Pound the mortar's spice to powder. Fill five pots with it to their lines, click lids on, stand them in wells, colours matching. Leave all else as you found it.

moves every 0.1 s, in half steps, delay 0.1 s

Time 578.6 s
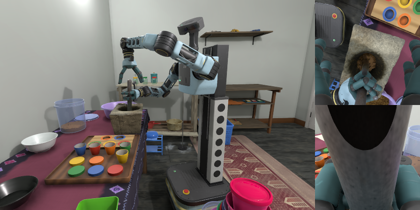C514 R438555516432503426426501568000t519512614i519483584m481480581r481510604e515558622 L460522492507598480407500464112t519566631i519434631m481434631r481566631e510477449

R475458489i500494499e451474499
R479612486i500495501e528550457
R483634480m500498505r500508488e539562452
R489462472i500496501e457480484
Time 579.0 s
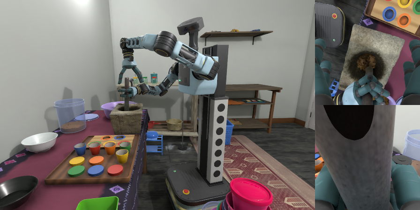C514 R434554514433505426426501567000t519512614i519483584m481480580r481510603e513560618 L460523492507598480407500464112t519566631i519434631m481434631r481566631e510478449

R498378467i500494499e413436503
R496498461e476504472
R508598460e528548451
R519494462e484504476
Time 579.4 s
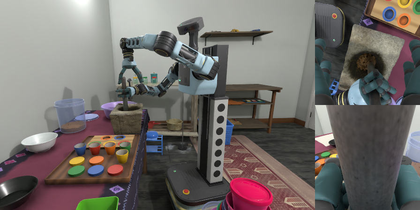C514 R432550509432505426426500568000t519512614i519483584m481480580r481510603e508560614 L459523492508598480407500464112t519566631i519434631m481434631r481566631e510478449

R531398467m500498505e442458498
R532502469r500508488e503512482
R538600475m500498504e556550471
R542494487i500495501m500497504e504504499
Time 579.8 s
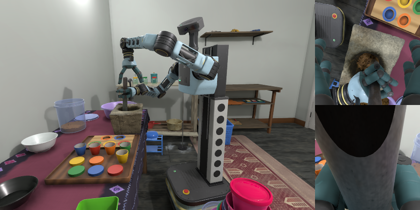C514 R435550503432506427426500568000t519512614i519483584m481480580r481511603e509562610 L459523492508598480407500464112t519566631i519434631m481434631r481566631e510478449

R548394499502500499500i500494500e459460522
R544502505i500494499e522504516
R546598512m500497503e572538508
R536494522i500495501e510490530
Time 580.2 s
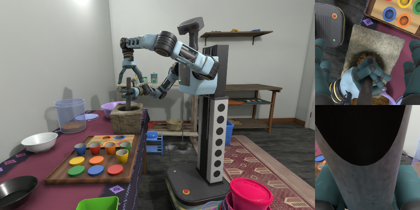C514 R441551503432506427427500568000t519512614i519483584m481480580r481510603e512563612 L459523492508598481407500464112t519566631i519434631m481434631r481566631e510478449

R533394531i500496501e457444550
R522492535500500500500e513484540
R520604536503500497500m500496503e574524520
R507514535e512482538
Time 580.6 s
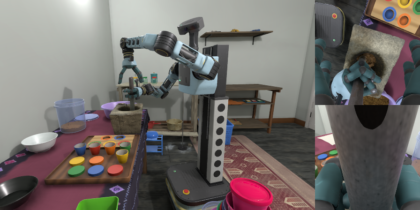C514 R445550508432505427427500568000t519512614i519483584m481480580r481511603e516562617 L459523492508598481407500464112t519566631i519434631m481434631r481566631e510478449

R499382536e434420555
R485462538e474458542
R484606535e554524504
R481564525e521504512
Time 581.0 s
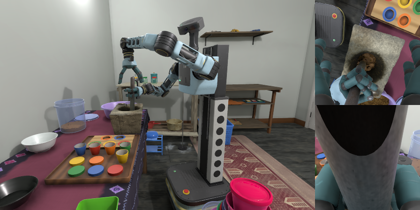C514 R444548513432505427427500568000t519512614i519483584m481479580r481510603e515558622 L459523492508598481407500464112t519566631i519434631m481434631r481566631e510478449

R478396516m500497504e424420533
R468426510r500508488e429436527
R462578506e515526476
R470600497i500494500m500498505r500508488e526542471
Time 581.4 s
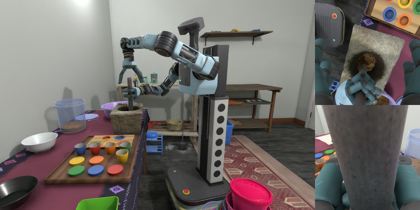C514 R439545516432505427426500568000t519512614i519483584m481479580r481510603e511555624 L459523492508598480407500464112t519566631i519434631m481434631r481566631e510478449

R477446486i500495501e453472492
R483388480i500494499m500499506e423446502
R476524472e488520464
R487604466e523552448
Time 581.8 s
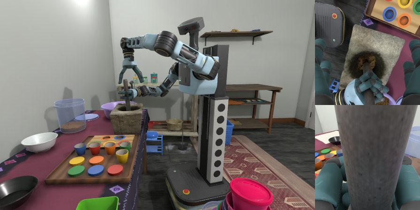C514 R434545514432505427427500568000t519512614i519483584m481480580r481510603e507555620 L459523492508598480407500464112t519566631i519434631m481434631r481566631e510478449

R497478463i500494500e466494473
R511402461i500494499m500499507e434458490
R512518458e497518465
R523598461e536548457
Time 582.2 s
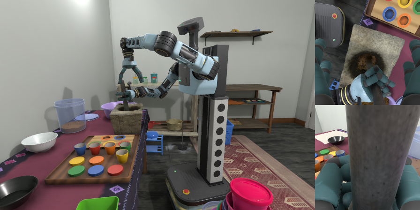C514 R432545508432504427427500568000t519512614i519483584m481480580r481510603e505558614 L459523492508598480407500464112t519566631i519434631m481434631r481566631e510477449

R530476469i500494500m500499506e482498485
R539404479i500494499r500508488e454464506
R539518483e524518490
R547596489r500508488e563544488
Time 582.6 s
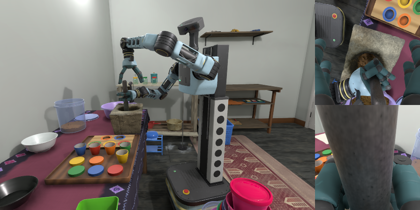C514 R436545503432505427427500568000t519512614i519483584m481480580r481510603e506560611 L459523492508598480407500464112t519566631i519434631m481434631r481566631e510477449

R545474502i500495501e499492515
R546400512i500494500m500498505e461458536
R538518519e533506523
R538594526i500495501m500497504e572528521
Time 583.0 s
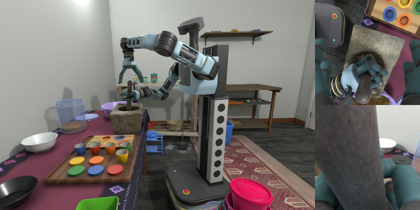C514 R442545503432505427427500568000t519512614i519483584m481480580r481511603e509561613 L460523492508598481407500464112t519566631i519434631m481434631r481566631e510477449

R525472532i500496501e496476541
R521334531e416416552
R513324521m500497503e405414543
R514398510e438442524
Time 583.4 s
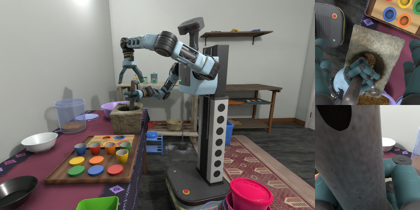C514 R445540508432504427427500568000t519512614i519483584m481480580r481511603e507556619 L460523492508598480407500464112t519566631i519434631m481434631r481566631e510478449

Re472472511
hold
Rm500496503
Re493492504
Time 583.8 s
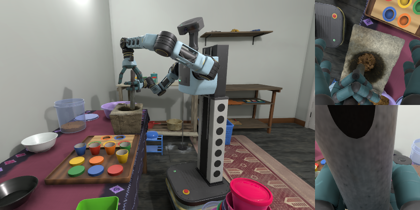C514 R447533509432504427426500568000t519512614i519483584m481480580r481511603e505553619 L460523492507598480407500464112t519566631i519434631m481434631r481566631e510477449

R500574506m500496502e538526509
R497702518503500497500e620576493
R498688528505500496500e607558506
R495506531e493468536
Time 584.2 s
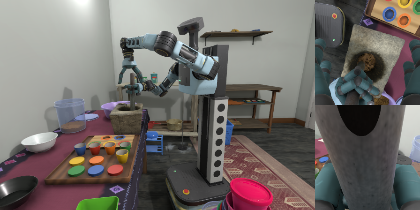C514 R445550510432504427427501568000t519512614i519483584m481480580r481510603e518562619 L460523492507598481407500464112t519566631i519434631m481434631r481566631e510478449

R490398528e424418552
R475510527505500496500m500496503r500508488e484478522
R473610521e544530488
R472520511m500497503e492494502
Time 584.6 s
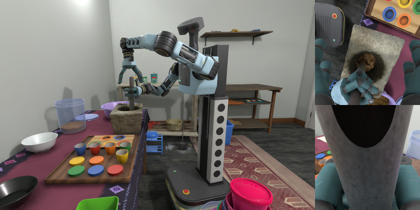C514 R442550515432505426426500568000t519512614i519483584m481479580r481510603e516559622 L459523492508598480407500464112t519566631i519434631m481434631r481566631e510478449

R473382502m500497504e414426521
R465462496i500494499e449470504
R465604490m500498505e517538461
R475562481i500495501e497522472
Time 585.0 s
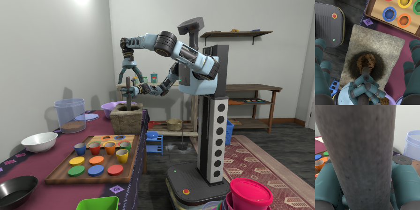C514 R436547515432505426426500568000t519512614i519483584m481479580r481510603e511557621 L459523492508598480407500464112t519566631i519434631m481434631r481566631e510478449

R487398473i500496501m500499506e421442496
R491428467i500494499e435462494
R492582463e515540449
R504578461m500499506e512538458
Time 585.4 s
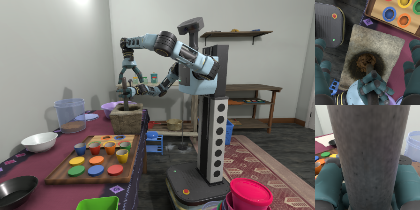C514 R432545511432504426426500568000t519512614i519483584m481480580r481510603e506557617 L459523492508598480407500464112t519566631i519434631m481434631r481566631e510477449

R517416461e443464487
R526432464r500508488e454472494
R529578466e540544462
R538574473m500498505e535538478
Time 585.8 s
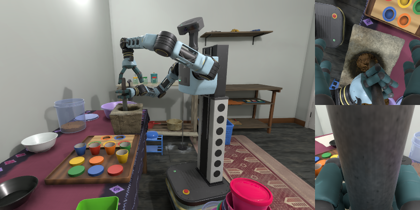C514 R433546505432505427426500568000t519512614i519483584m481480580r481511603e505559612 L459523492508598480407500464112t519566631i519434631m481434631r481566631e510477449

R544414486i500495501r500508488e462468506
R546430494i500494499m500498505e473472519
R546578498m500497504e561538495
R547572508i500494500e552528513
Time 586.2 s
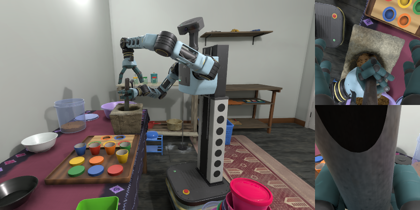C514 R439546502432505427427500568000t519512614i519483584m481480580r481511603e508561611 L459523492508598480407500464112t519566631i519434631m481434631r481566631e510477449

R540408521i500495501e467458536
R533422529i500494500e473458547
R529574531i500495501m500497503e564520522
R524584534i500496501e558516530
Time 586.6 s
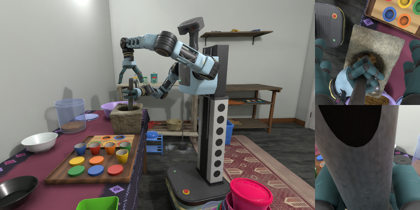C514 R445546505432505427426500568000t519512614i519483584m481480580r481511603e511561616 L459523492508598481407500464112t519566631i519434631m481434631r481566631e510478449

R510422539e463440550
R499416542m500496503e453434557
R489562539502500499500m500496502e538504519
R490604533505500496500e550520513
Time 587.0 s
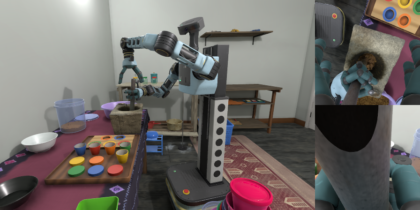C514 R445546511432505426426500568000t519512614i519483584m481480580r481510603e513557622 L459523492508598481407500464112t519566631i519434631m481434631r481566631e510478449

R485460524e466452532
R479384519m500496503r500508488e415412542
R466500517e476480512
R468618510m500497503e541546472
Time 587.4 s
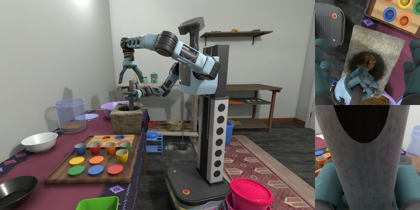C514 R441545515432504426426500568000t519512614i519483584m481479580r481510603e510553625 L459523492508598481407500464112t519566631i519434631m481434631r481566631e510478449

R472534498m500497504e498510486
R478380490e424440506
R473446481i500494499m500498505e449476491
R474594477e519548450
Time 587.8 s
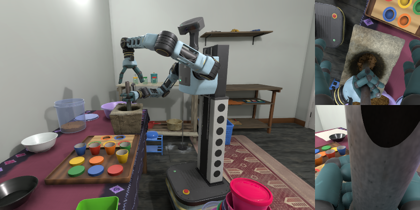C514 R435545515432504427427501568000t519512614i519483584m481479580r481510603e507554622 L460523492507598480407500464112t519566631i519434631m481434631r481566631e510478449

R485562467e500530462
R497406463i500494500m500499506e431456487
R504442461i500494499e449474485
R507586458e526546450
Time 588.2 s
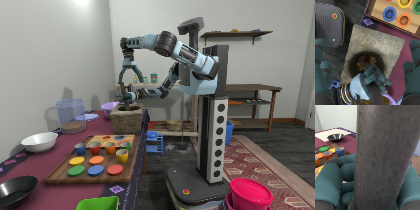C514 R432546510432504427427500568000t519512614i519483584m481480580r481510603e504555616 L459523492508598480407500464112t519566631i519434631m481434631r481566631e510477449

R519560462r500508488e514532466
R531406467e448464494
R536442474m500499506r500508488e473482500
R541588476e556546471
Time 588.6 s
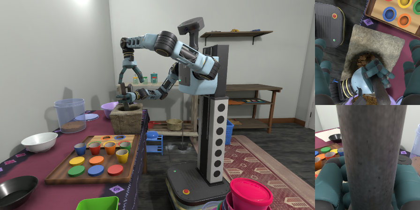C514 R434546504432505427427500568000t519512614i519483584m481480580r481510603e503558612 L459523492508598480407500464112t519566631i519434631m481434631r481566631e510477449

R544560488503500497500i500494500m500498505e538532494
R546390500i500495501e454456519
R537318505i500494499m500498504e411420531
R527356504504498499500m500497504e425432522
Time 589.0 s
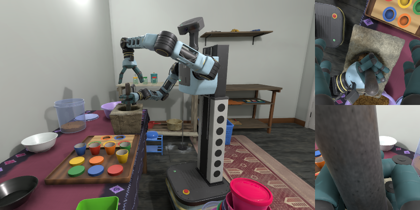C514 R440545502432504427427500568000t519512614i519483584m481480580r481511603e504558612 L460523492508598480407500464112t519566631i519434631m481434631r481566631e510477449

Ri500495501e463464510
Re480482504
Ri500496501m500497503e487488504
R504490499e488490502
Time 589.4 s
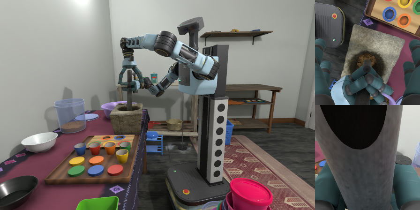C514 R442533503433505426426500568000t519512614i519483584m481480580r481511603e500554613 L460523492507598480407500464112t519566631i519434631m481434631r481566631e510477449

Re490490503
Rm500496503e492490502
Re492490502
R507556502m500496502e525520507
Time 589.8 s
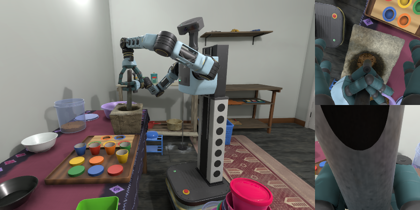C514 R442533503433504426426500567000t519512614i519483584m481480580r481510603e500554613 L460523492508598480407500464112t519566631i519434631m481434631r481566631e510477449

R514688506503502497500e608576495
R526694515e616574502
R529512526e517492534
R532408534505500496500e458442553
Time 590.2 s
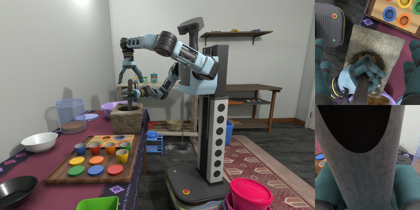C514 R444555504432504427427500568000t519512614i519483584m481480580r481510603e514563613 L459523492508598481407500464112t519566631i519434631m481434631r481566631e510477449

R518514536e519486538
R514612537m500496503e568522522
R499502536e498474540
R495388535e431420554
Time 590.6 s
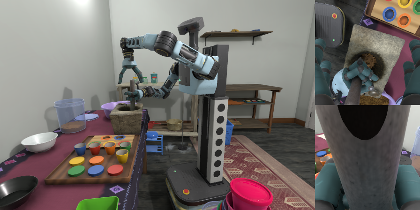C514 R446555510432504426426500568000t519512614i519483584m481479581r481510603e517561619 L460523492507598481407500464112t519566631i519434631m481434631r481566631e510478449

R479482534m500497504r500508488e480464536
R480614530e552526498
R479556519m500498505e511500509
R478386509e419418530
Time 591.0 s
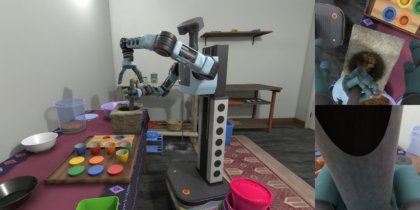C514 R442555515432504427426500568000t519512614i519483584m481479581r481510604e517559622 L460523492508598480407500464112t519566631i519434631m481434631r481566631e510477449

R468422506m500499506r500508488e426436524
R463578502m500499506e512528473
R472598492i500494499r500508488e521542468
R479438481i500494500e448470489
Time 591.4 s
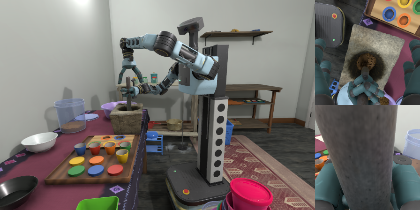C514 R436554515432505427427500568000t519512614i519483584m481479580r481510603e513559620 L459523492508598480407500464112t519566631i519434631m481434631r481566631e510478449

R485400473506500498500i500494499m500500507e429454495
R481542466e500530454
R492600463r500508488e525552448
R504458461503500497500i500494500r500508488e460488475
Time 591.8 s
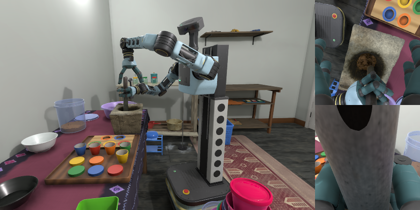C514 R432552511432506427426500568000t519512614i519483584m481480580r481510603e510560615 L460523492507598480407500464112t519566631i519434631m481434631r481566631e510477449

R517406461i500494499m500499506e439462492
R519536460r500508488e512528465
R529594466m500498505e543550463
R536454476i500495500e479490492
